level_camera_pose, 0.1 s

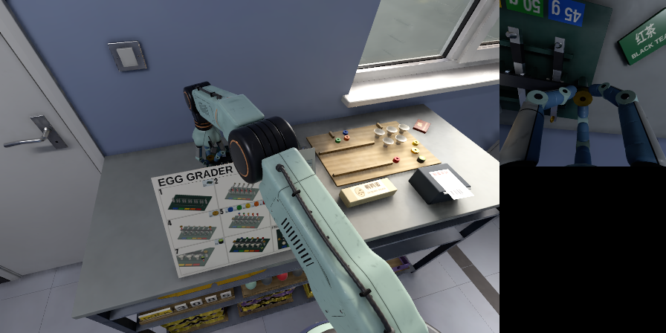R -143 628 608, 0 100 0, -99 0 14, 23, tips 0 -19 146, 18 8 146, -17 10 145. Base. Head -15 48. Camera 704, 0 74 67, 100 0 0
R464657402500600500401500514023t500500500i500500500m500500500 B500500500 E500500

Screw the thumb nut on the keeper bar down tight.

R464657402500600500419500558008t500514493i480491489m517488489
